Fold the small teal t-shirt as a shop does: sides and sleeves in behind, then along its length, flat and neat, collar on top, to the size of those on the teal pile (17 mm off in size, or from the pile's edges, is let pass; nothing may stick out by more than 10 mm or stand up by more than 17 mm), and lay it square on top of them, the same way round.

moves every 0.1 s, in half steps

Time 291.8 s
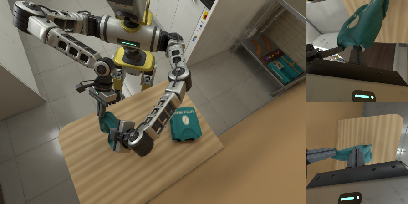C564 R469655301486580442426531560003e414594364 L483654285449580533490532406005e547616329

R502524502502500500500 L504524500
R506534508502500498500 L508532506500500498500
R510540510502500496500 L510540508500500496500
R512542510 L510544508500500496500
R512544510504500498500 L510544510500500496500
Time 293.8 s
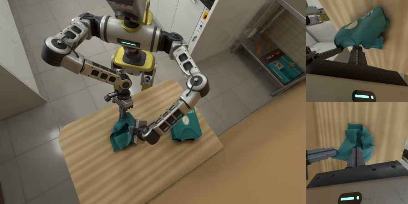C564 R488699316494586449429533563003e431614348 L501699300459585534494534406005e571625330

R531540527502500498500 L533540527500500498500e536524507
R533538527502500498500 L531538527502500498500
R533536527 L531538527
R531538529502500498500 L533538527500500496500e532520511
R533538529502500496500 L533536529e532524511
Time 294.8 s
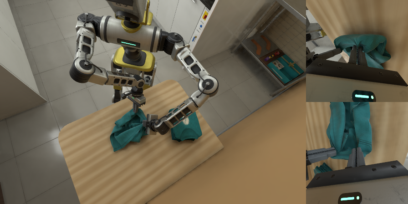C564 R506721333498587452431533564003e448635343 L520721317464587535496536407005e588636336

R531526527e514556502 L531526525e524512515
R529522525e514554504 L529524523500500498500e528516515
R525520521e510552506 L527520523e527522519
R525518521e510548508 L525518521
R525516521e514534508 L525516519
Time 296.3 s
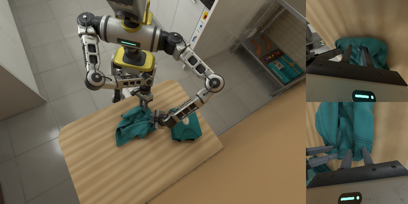C564 R518730343498588452431534564030e455657347 L532730326465587534496535407030e598641343

R500500500500500498505 L500500500500500500505
R500492500 L500492500
R500482500 L500482500
R502470504 L504470498
R502462508502500502500 L508462498
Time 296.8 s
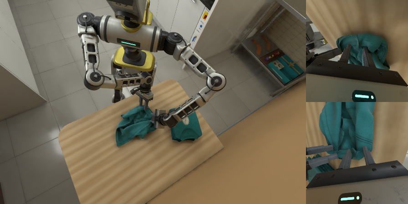C564 R518725343499588452431534564035e454656346 L533725326465587534496535406035e600639344

R496460506504502500500 L506460498498500498500
R490464502508504498500 L502464498494500494500e512490512
R478466501510506498500 L500466498494502492500e512492512
R470464501510506500500 L502464496494502492500
R462460501512506498500 L502460494492500492500
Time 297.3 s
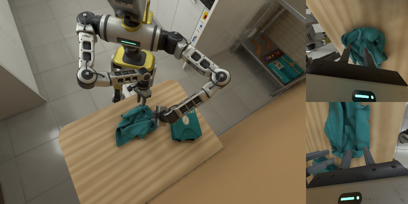C564 R513715344498591459434529569035e448650344 L534715325470591529498530405035e603635347

R454456501512508498500e442484492 L500456492492500490500
R446452500512508498500e438484496 L500452492492500490500
R442450500512508498500 L500450494492500490500
R438448500512508500500 L500448494492500490500
R434448500514508500500 L500448492492500490500e496470502
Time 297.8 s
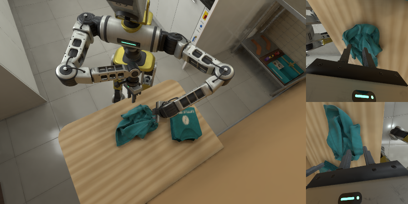C564 R497701344498595470440522577035e430644344 L534701323479595521500522402035e603629349

R432448500514508498500 L500446490490502490500e494466502
R432448500514508498500 L500446492490502490500
R432450500514508498500 L500450494492500490500
R434452500514508500500 L502452492492500490500
R438456500514508500500 L502454492492500490500
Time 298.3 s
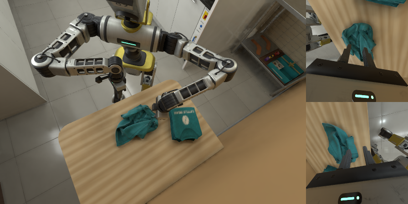C564 R478687345498599483447513584035e409638350 L534687321488598512501512401035e602621350

R442458500514508498500 L502458492492500490500
R446462502512508498500 L500462492492500490500
R450468501512508500500 L500468494492502490500
R458474501512508500500 L502474494492502492500
R468482501512508498500 L502482494492500492500
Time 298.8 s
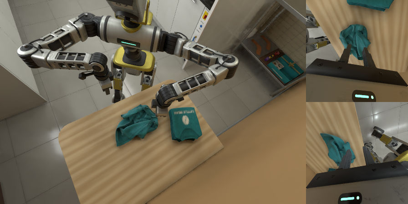C564 R466678345500600494453505588035e395635358 L534678319495600505501505400035e600616350

R478490501510506498500 L500490496492500492500
R486496500508504500500 L500496498494500494500
R494500500504502500500
R498500500502502500500
R500500500
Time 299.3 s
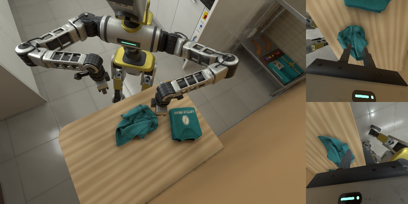C564 R462677345501600500456500590035e392635360 L534677319500600500502500400035e599614350

hold
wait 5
B496500500
B485500500
B470500500
B457500500
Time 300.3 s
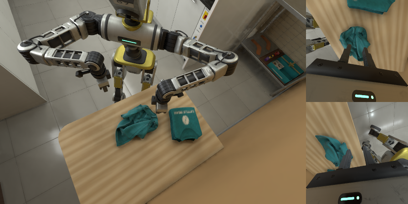C564 R463677351501600501456500590035e393635367 L535677324500600501502501400035e600614356

B448500500
B445500501
B447500501
B454500500
B465500500
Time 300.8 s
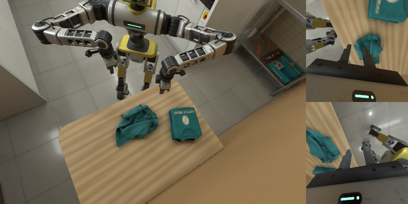C564 R468677380501600500456500590035e398635394 L540677353499600500502500400035e605614384

L500502498500500498500 B480500500
B494500498
B502500492
B505500481
B506500469
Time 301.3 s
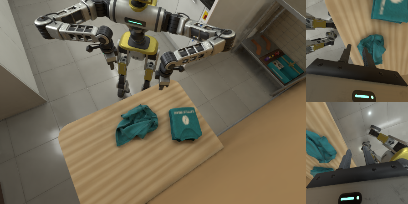C564 R467677385501600500458500591035e397635402 L539677357500600500500500400035e603614386

R498500502 L498498500 B507500459
B509499449
B510499441
L498500500 B511499434
L498500500 B512499429
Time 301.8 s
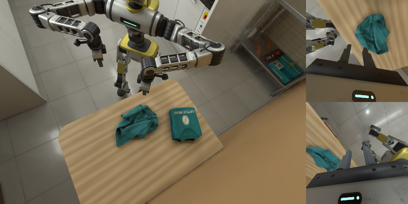C564 R450677389501600500478500598035e386635420 L514677347500600500479500402035e584614362

B513499426
R498500500 B513499424
B513499423
B513499425
B513499428
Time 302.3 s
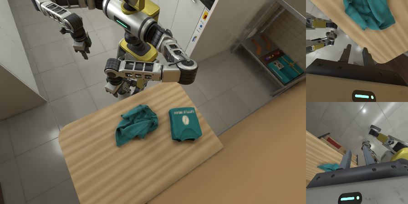C564 R430677401501600500507500600035e377635449 L479677341501600500451500413035e550614336

B512500433
B511500440
B509500448
B507499456
L502500500 B506499466
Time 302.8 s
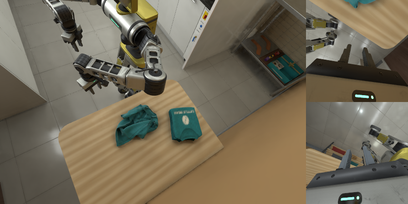C564 R417677413501600500529500596035e376635471 L451677344501600500433500425035e520614323

R502500500 B504500477
R502500498 B502500489
B504500497
L502500500 B513500501
B527500501
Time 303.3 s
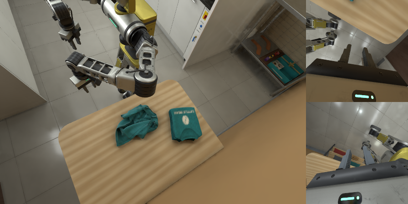C564 R414677414500600499533500594035e374635474 L445677344500600500430500428035e512614320

R496502496 B540500500
B549500500
B556500500
B560500500
B561500500
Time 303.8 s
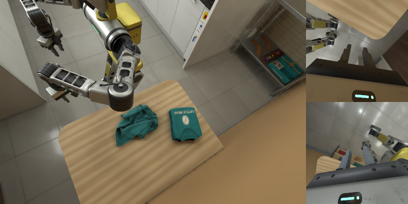C564 R391677398501600500533500594035e352635458 L423677328500600500430500428035e490614304

B559500500
B554500500
B546500500
B536500500
B523500500
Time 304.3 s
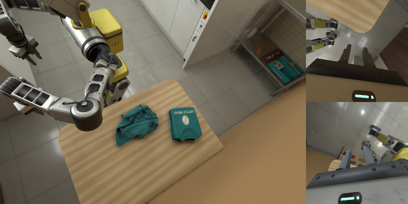C564 R368677381501600500533500594035e329635442 L400677311501600500430500428035e467614288

B510500500
B502500503
B500500508
B502500516
B504500523
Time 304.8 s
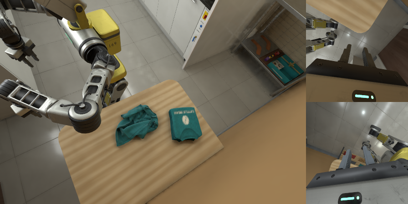C564 R366677378501600500531500595035e326635437 L400677309500600500432500427035e468614287

R500500498 B506500530
L502500500 B507500536
B508501543
B508501549
B509500554
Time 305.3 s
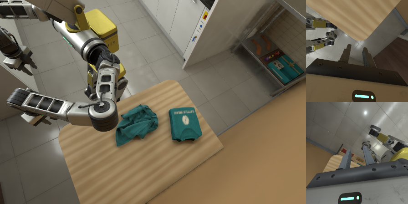C564 R369677364501600500516500599035e321635416 L413677301500600500444500417035e483614289

B510500559
L500500500 B511501564
L502500498 B511501569
R502500498 B512501572
B513501575
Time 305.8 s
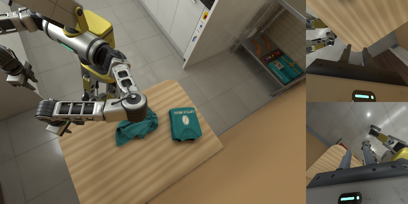C564 R379677342501600500491500600035e318635381 L437677292500600500466500406035e508614299

B513501578
B513501580
B513501581
R500500500500498500500 B513501582
B514501583
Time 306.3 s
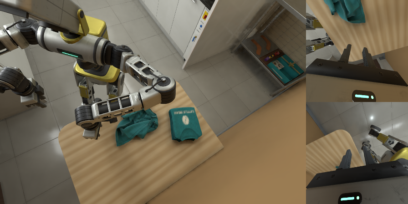C564 R397677320501600500460500592035e328635339 L467677290500600500497500400035e533614318

B514501582
B513501580
B513501579
B513501577
B512501574
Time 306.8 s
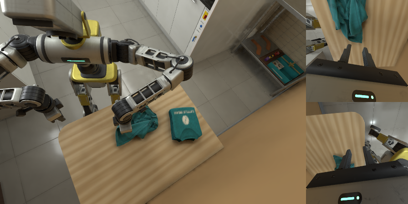C564 R421677305501600501434500575035e350635301 L497677298500600500527500404035e551614345

B511500570
B511500566
B511501561
R500500500 B510501557
L500500500 B508500551
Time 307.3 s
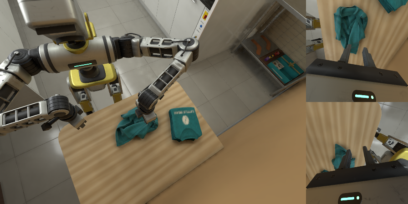C564 R443677298500600501417500556035e375635277 L519677310500600500550500414035e560614369

B507500545
B506500539
B506500533
B505500526
R498500500500502500500 L498500498 B503500519
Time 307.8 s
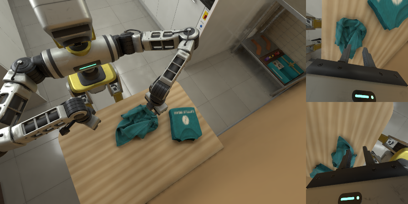C564 R456677297500600501410500544035e392635266 L529677320500600500562500422035e561614384

B502500512
R498500500 B501500505
B507500501
B515500500
B519500500
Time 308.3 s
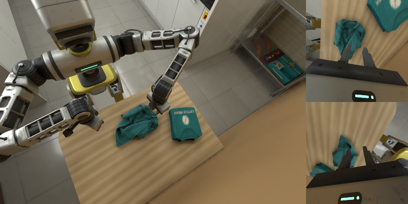C564 R458677296500600500410500543035e396635262 L531677320500600500564500423035e563614383

B513500500
hold
hold
hold
hold
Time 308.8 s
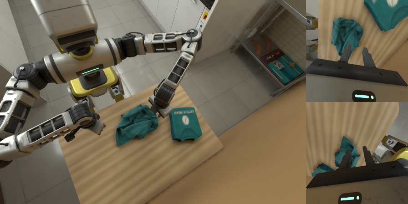C564 R461677292500600501410500543035e397635259 L533677316500600500564500423035e564614380

hold
hold
hold
R500506500e500506500 L500508500e500506500
R500520500e500520500 L500520500e500520500
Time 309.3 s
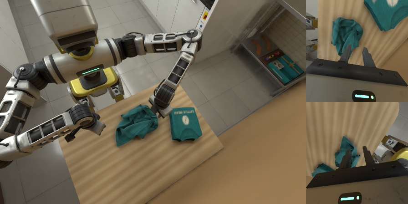C564 R461678291500600501410500543035e397635259 L534678316500600500564500423035e564614380

R500536500e500536500 L500536500e500536500
R500548500e500546500 L500548500e500544500
R500556500e498550500 L500554500e502548498
R500548500e500544500 L500546500e502544498
R500536500e500538500 L500538500e500538500
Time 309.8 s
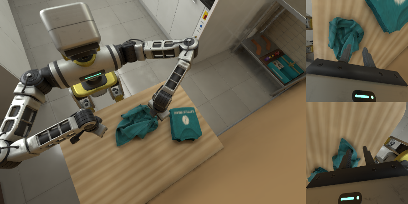C564 R461690291500600501410500543035e397647259 L534690316500600500564500423035e565626380

R500534500e500536500 L500536500e498536500
R500540500e500540500 L500540500e500540500
R500538500e500538500 L500536500e500538500
R500524500e500530500 L500524500e498532502
hold
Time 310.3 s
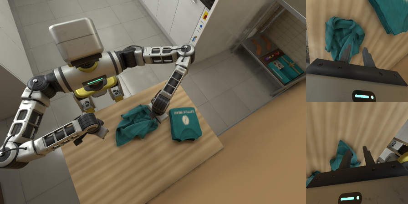C564 R461700291500600501410500543035e397657259 L534700316500600500564500423035e565636380

hold
hold
hold
R500502500
R502504500500502500500
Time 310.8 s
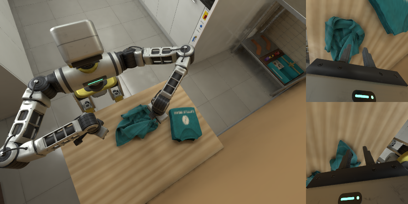C564 R461700291500600501410500543035e397657259 L534699316500600500564500423035e564636380

R506510498500506500500
R512518496500510500500
R520522493500514500500
R526526491500516500500
R534528489500516500500
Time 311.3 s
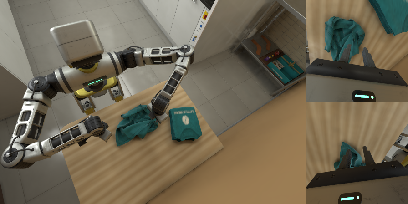C564 R466705290500600501415500553035e400660259 L534700316500600500564500423035e564636380

R540530489500518500500
R542532487500520500500
R542534487498520500500
R542534487498522500500
R540534487500522498497
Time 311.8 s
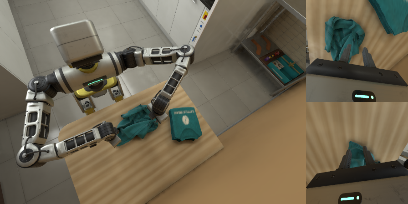C564 R478714286500600501427499569035e410664260 L534700316500600500564500423035e564636380

R536534489500520498500
R530532491498520500500
R522532493498520500500
R516530496500518498500
R508528498500518498500
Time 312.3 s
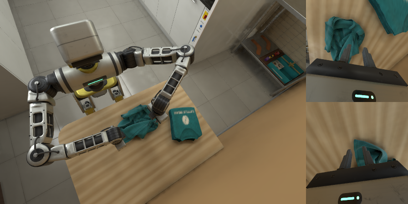C564 R484723284500600500442500581032e415668261 L534700316500600500564500423035e564636380

R502524500500516500500
R500522500500512500500
R500518500500510500500
hold
hold
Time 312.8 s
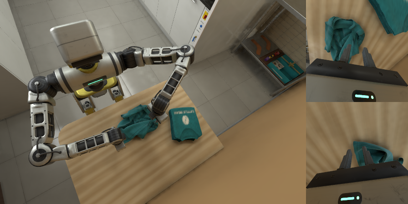C564 R484727284500600500449500586032e415671262 L534700316500600500564500423035e564636380

R500508500
R500518500
R502526500
R502528502
R502526502
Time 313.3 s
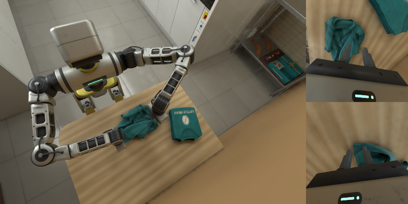C564 R485733284500600500449500586032e416674262 L534700316500600500564500423035e564636380

R502520500
R500512500
hold
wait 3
R500502500
R500504500
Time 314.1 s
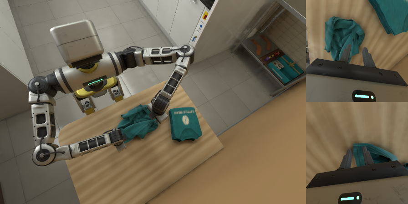C564 R485735284500600500449500586032e416675262 L534700316500600500564500423035e564636380

R500504500
R500504500
hold
R500502500
R500502500
R500504500
hold
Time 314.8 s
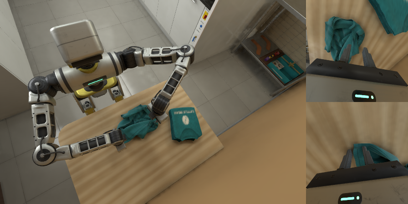C564 R485736284500600500449500586032e416676263 L534700316500600500564500423035e564636380

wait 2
R500502502498500500496
R498504504
R496504504500500500496
R496504506
R496504506500500500495
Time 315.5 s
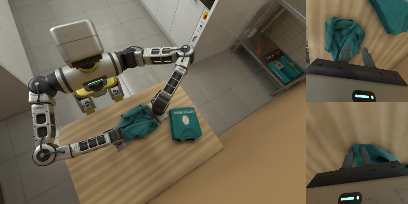C564 R484736285500600500449500586024e416676263 L534700316500600500564500423035e564636380

R496506506
R496506504500500500496
R496506504
R496506504500500500496
hold
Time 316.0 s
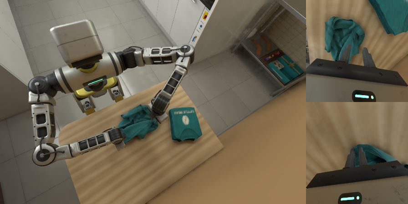C564 R484736286501600500449500586011e415676263 L534700316500600500564500423035e564636380

R496506504500500500494
R496506504500500502494
hold
hold
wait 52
R498494502500500500500
